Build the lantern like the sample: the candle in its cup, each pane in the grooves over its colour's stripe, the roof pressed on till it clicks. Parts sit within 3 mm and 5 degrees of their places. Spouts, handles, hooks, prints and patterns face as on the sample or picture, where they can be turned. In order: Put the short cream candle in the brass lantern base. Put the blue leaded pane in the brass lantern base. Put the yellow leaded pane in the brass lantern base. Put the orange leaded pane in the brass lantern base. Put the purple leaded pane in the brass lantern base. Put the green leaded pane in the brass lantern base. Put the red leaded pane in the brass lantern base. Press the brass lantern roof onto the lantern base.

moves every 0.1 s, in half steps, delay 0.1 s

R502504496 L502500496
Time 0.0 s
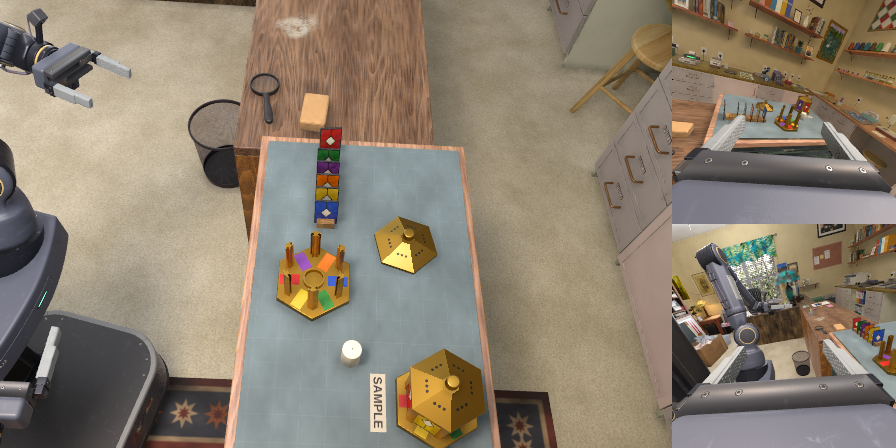C558 R397693323499507600599512500110e335645267 L402703450592507461464478409110e336636425

B503503503
B510511510
B521521519
B531531529
B538539536
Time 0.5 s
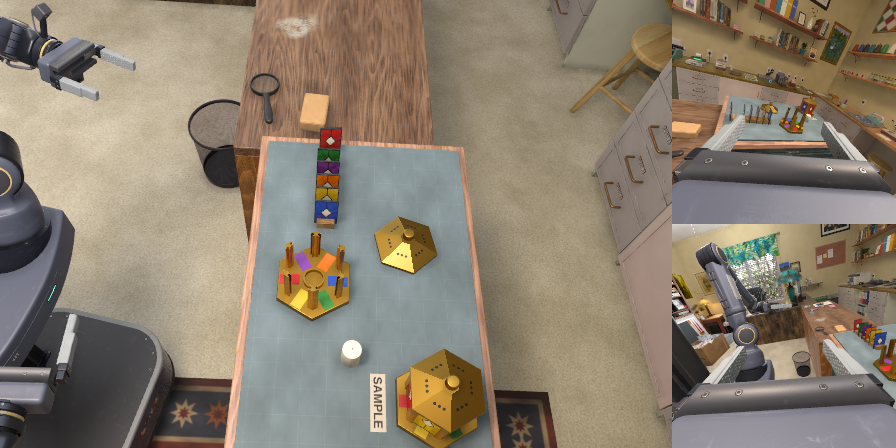C558 R404693330495507600599512504110e343645271 L405703457593507465467478408110e340636429

B541544539
B543546541
B541544541
B537539537
L500496492 B531533530
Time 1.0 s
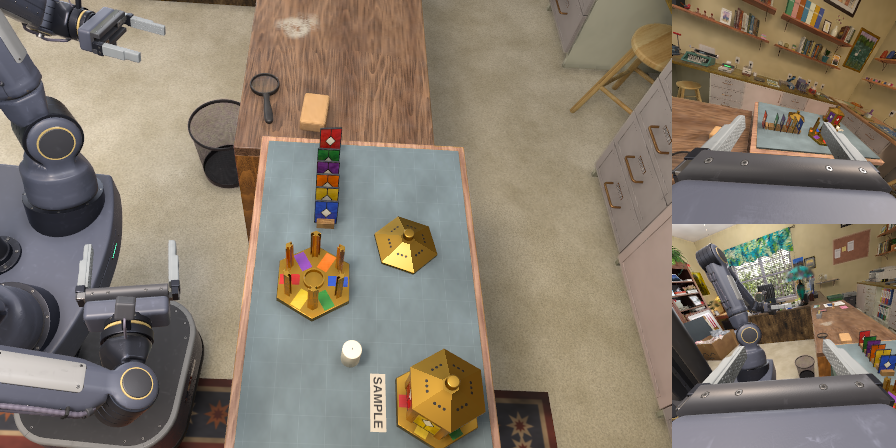C558 R434693360481507598598512518110e378645292 L417703486597507479481478404110e352636445

B522523521
L494494490 B512513512
hold
L496494493
hold
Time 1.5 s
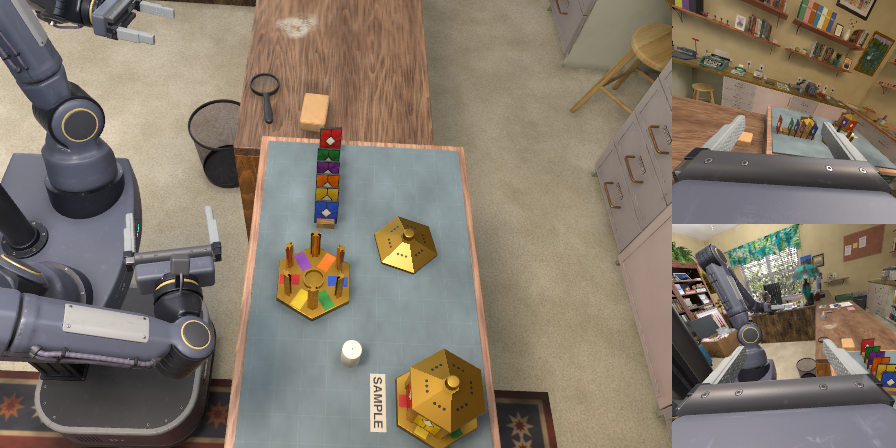C558 R444693372476507597596512523110e395645304 L419703497598507484486478403110e358636454

R502502501
L502498499
hold
hold
L502498494500500500500
L513500485501500502500
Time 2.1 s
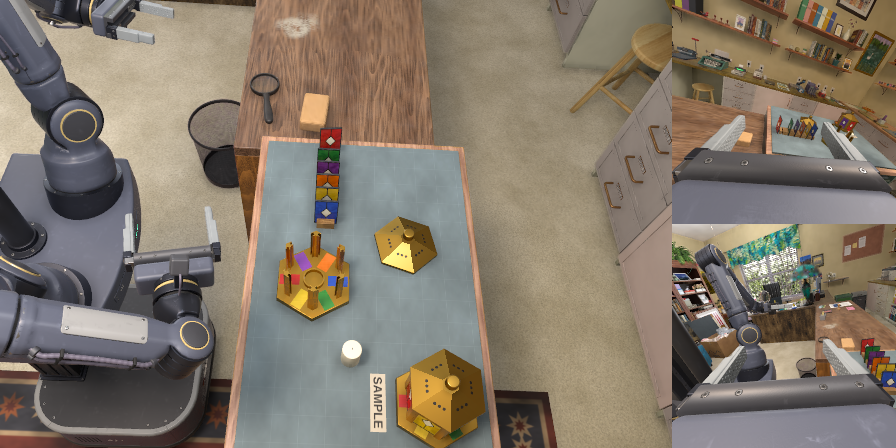C558 R444693372476507597596512523110e395645304 L420703497598507484486478404110e358636454

R499502498 L527504473503500505500
L550510453503498509500
L571516438506498514500
L583518427507498517500
L586518424507500517500
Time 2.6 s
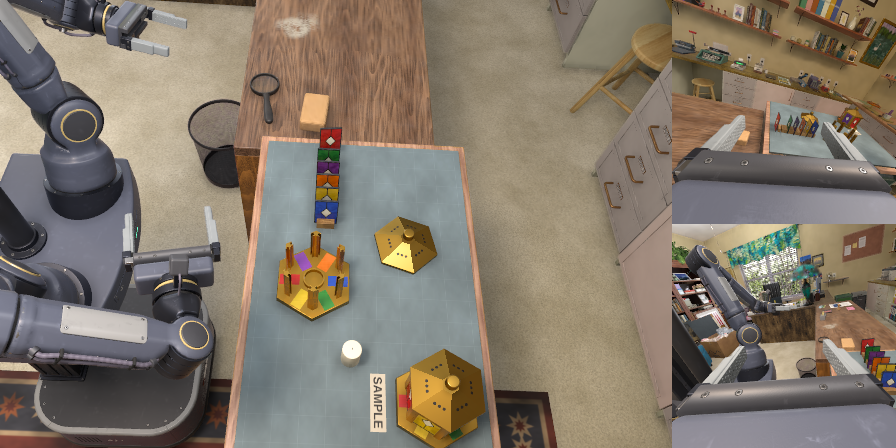C558 R444693372476507597596512523110e395645304 L430705489598514485488480403110e351638447

L586518424507500517500
L589518423507498519500
L589518421507498517500
L589518421507498517500
L592520419507500517500
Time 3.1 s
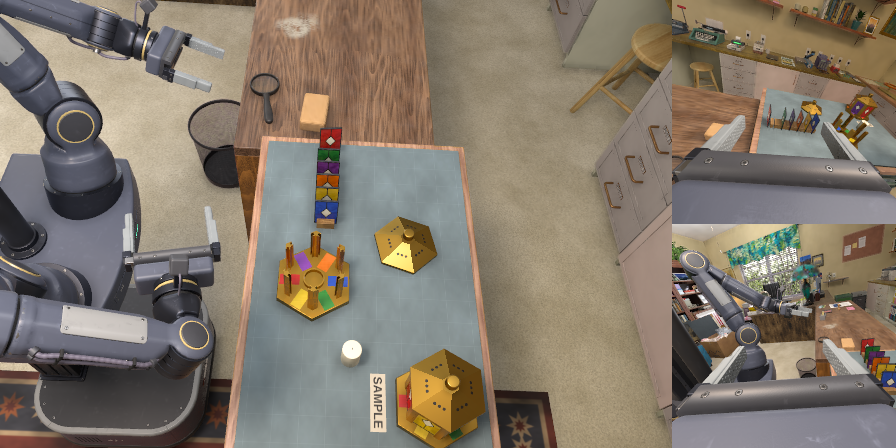C558 R444693372476507597597512523110e395645304 L452710471594530487491485402110e344640448

L584520423507500517500
L567518437505500512500
L547512456504500507500
L524508476501500502500
hold
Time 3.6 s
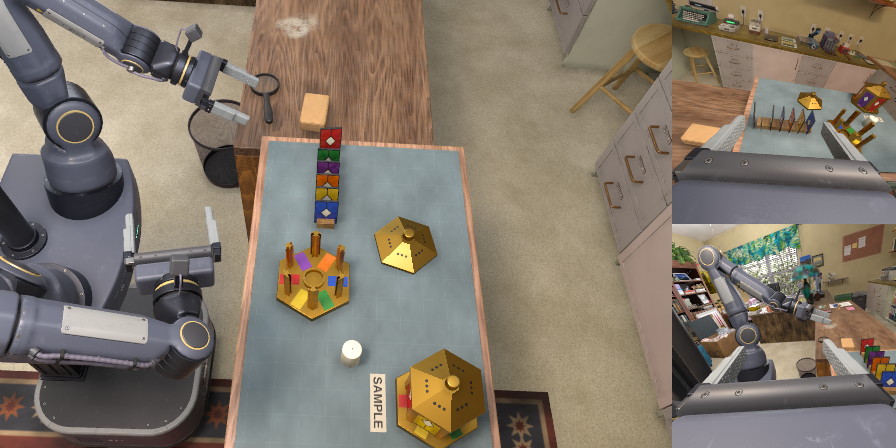C558 R444693372476507597596512523110e395645304 L470715455590543489493489401110e358637458

hold
hold
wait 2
L502504488
hold
hold
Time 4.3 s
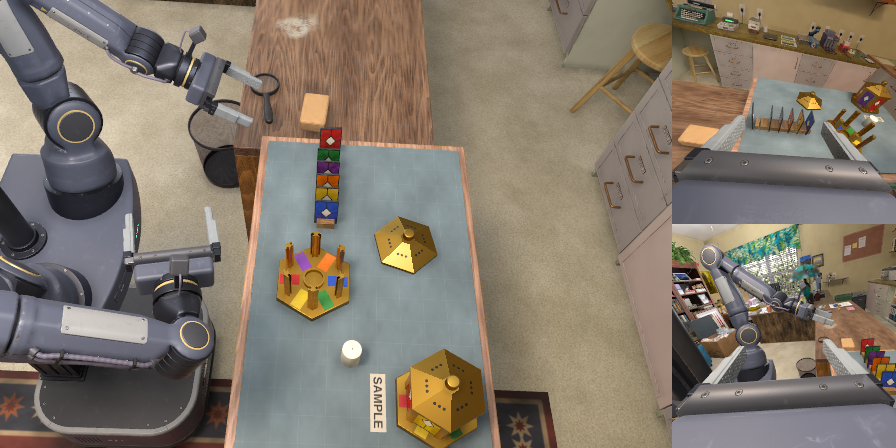C558 R444693372476507597596512523110e395645304 L471715454589543489493489401110e360637458

hold
L503506490
L505512485501502502500
L508526475503506509500e532498518
L511540464505512516500e548498529
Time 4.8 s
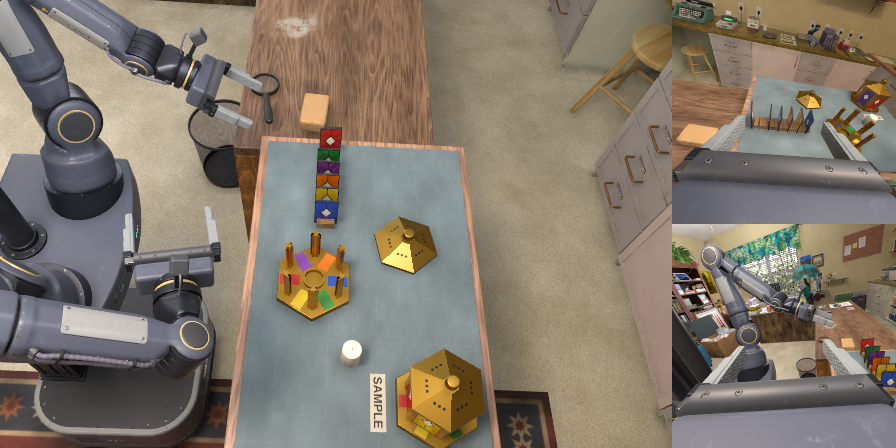C558 R444693372476507597596512523110e395645304 L471716453588545488492489401110e360637458

L513554456508518521500e562502544
L514564448509524526500e572508558
L513570443510526528500
L512572439510526528500
L515568438511526524500
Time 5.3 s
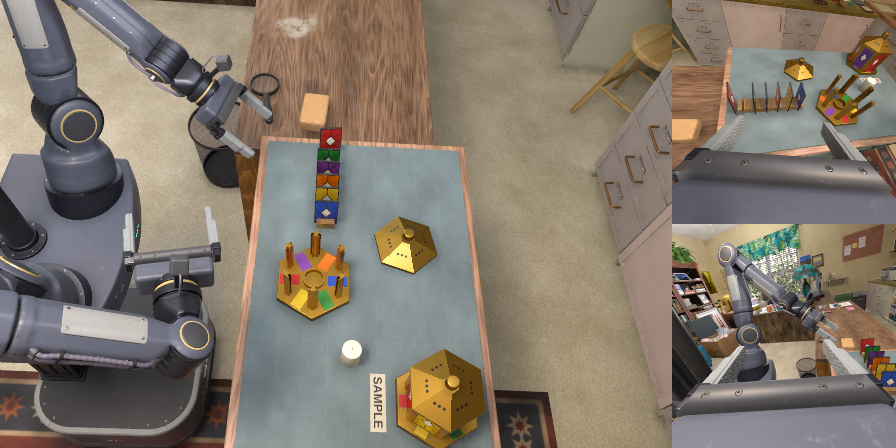C558 R444693372476507597597512523110e395645304 L473729443573564476475493403110e373638468

L518558441513526521500e589540578
L521546444512522514500e585554585
L529530454508518507500e571564589
L534514464506514502500e558568583
L539498474502510499500e547572579
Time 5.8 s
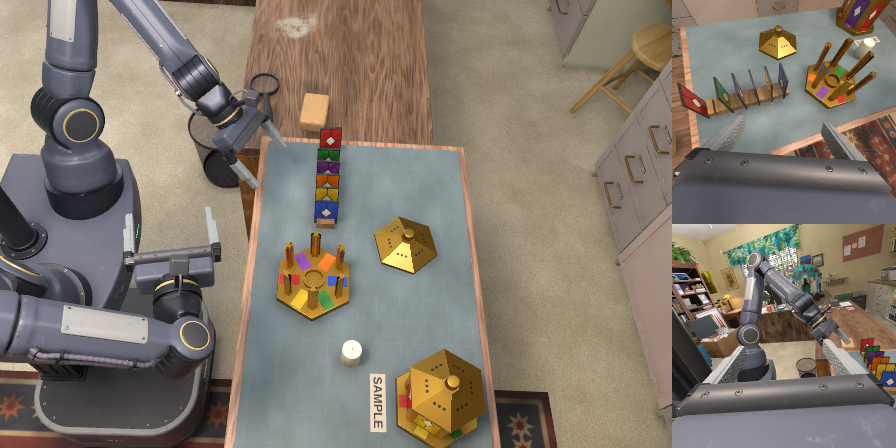C558 R444693372476507597597512523110e395645304 L480739432558576470457497410110e394647485

L542486486502504494500e532572573
L541480496500500492500e521570567
L539478502499496491500e513566559
L536478507499494491500e506560550
L527482506498494493500e498550541
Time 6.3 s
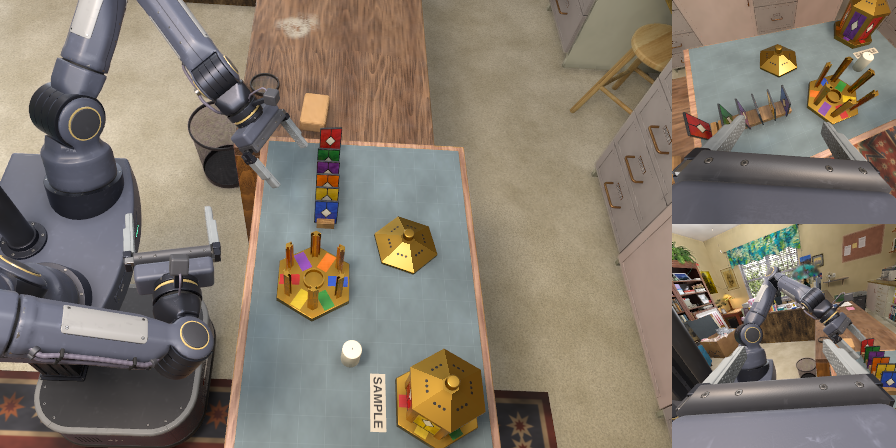C558 R444693372476507597597512523110e395644304 L490734431561573470456499410110e405664500

L517486505497496495500e491534531
Le489522524
L501500496501498498500
hold
hold
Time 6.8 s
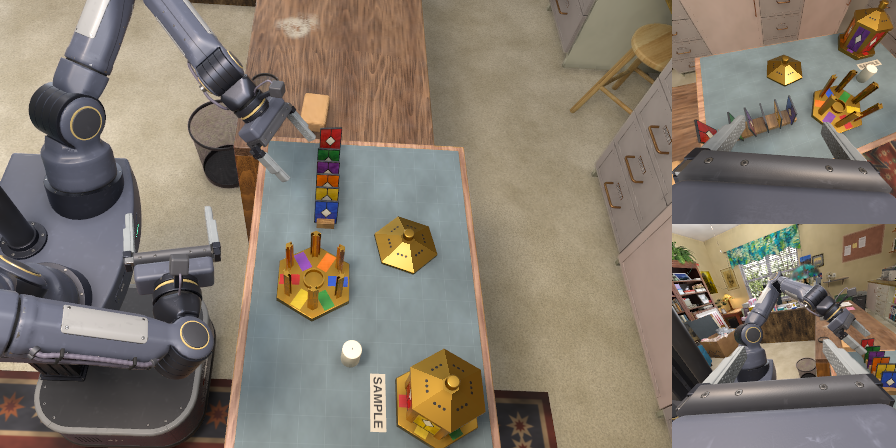C558 R444693372476507597596512523110e395644304 L494731433565570471459500409110e407670504

hold
R511510493496502499460 L510508488500494500460
R527522487490506499460 L524514478500484500460
R553540478481510500460 L542520465501474498460
R571554472475514499500 L553524458499466498500e575526468
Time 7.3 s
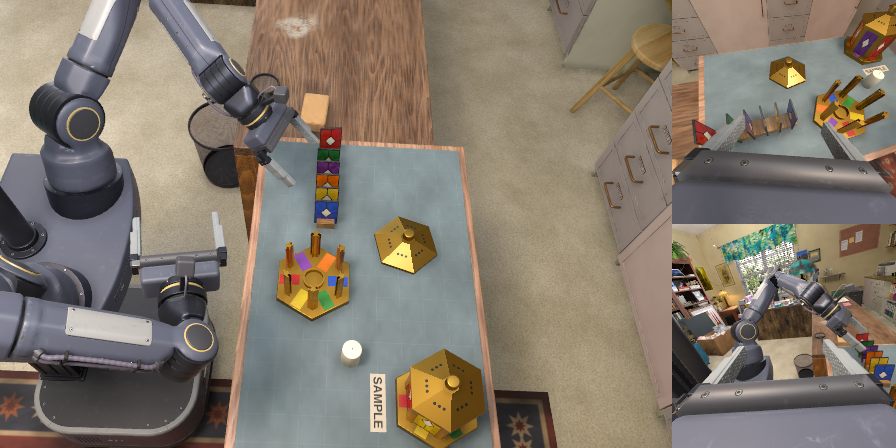C558 R448696371479512597597513520110e396645303 L498733430567570476466500406110e411670502

R583562467470516497460 L558526455499462496500e585536461
R588566464467516498473 L555528456499462496460e581538456
R590566465467516498500 L540532466499472496460
R590566465467516498500 L524538478501482498460
R591566463465518498500 L511532491501492498469
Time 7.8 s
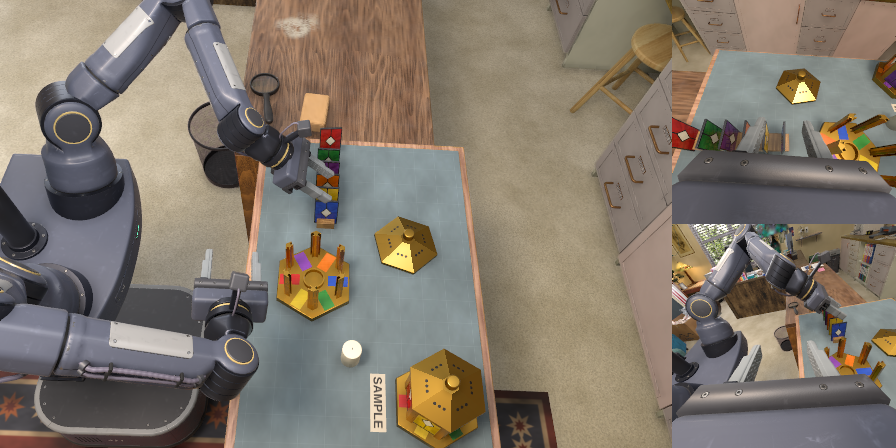C558 R471712363491538592599515503065e407650302 L511741421573568496494500400045e434677488

R589566462465518498500 L502524494
R591568461465518498500 L499516498
R591568461468518496500 L497510497500500500500
R589564462468518496500 L499506498
R590564461467518498500
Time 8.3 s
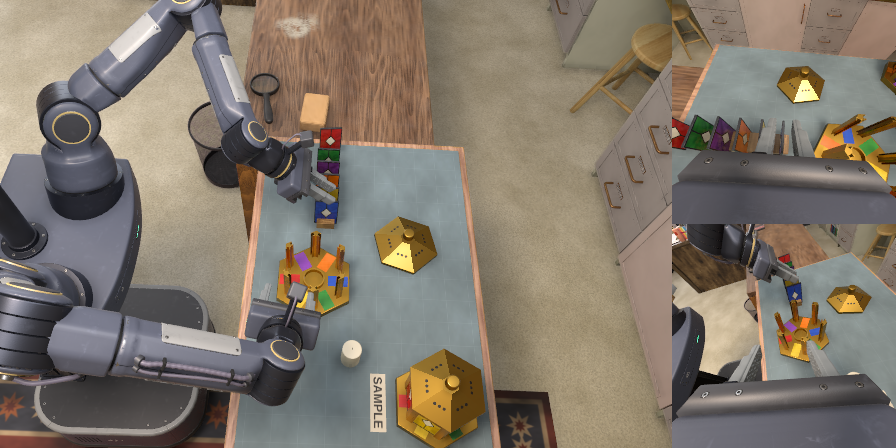C558 R495729354505564577598512484065e420656304 L512745420573568498497500400021e438681486

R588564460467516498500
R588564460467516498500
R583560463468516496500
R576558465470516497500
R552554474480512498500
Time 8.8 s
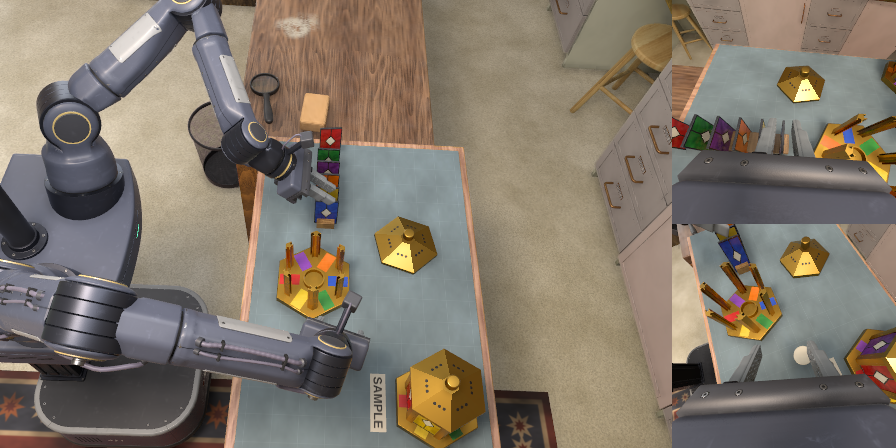C558 R517744344516583554595503468065e434665312 L512746420573568498497500400021e438681486

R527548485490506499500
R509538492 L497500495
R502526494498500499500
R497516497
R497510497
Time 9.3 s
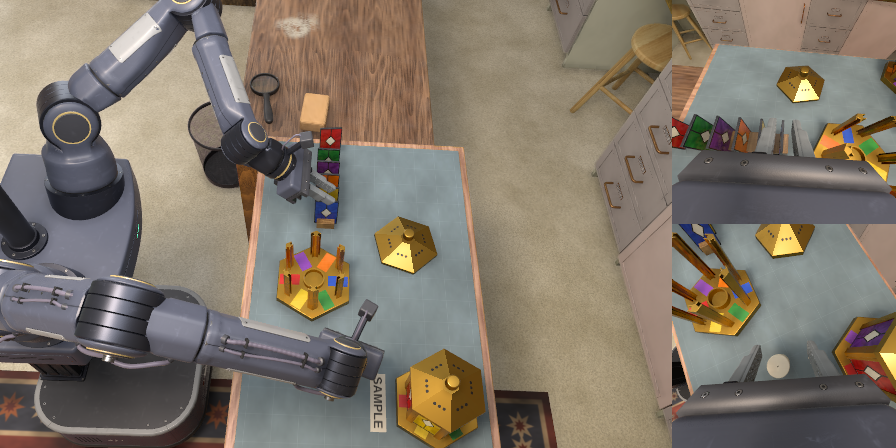C558 R523754342518587547593500464065e441672315 L512745420573568497497500400021e438681486

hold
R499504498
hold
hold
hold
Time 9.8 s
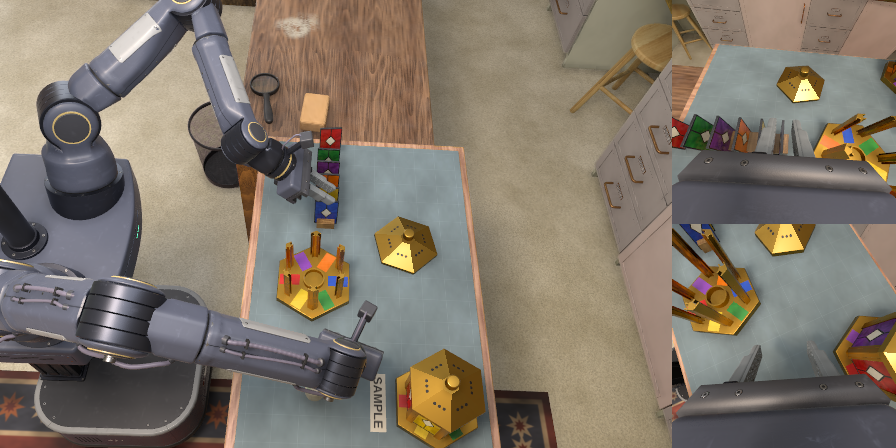C558 R523755342518587547593500464065e441672315 L512745420573568497497500400021e438681486

hold
R497502497
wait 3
R489498488500506500500
R475494478500512500500
R456486459500520500500
R444480445500526500500
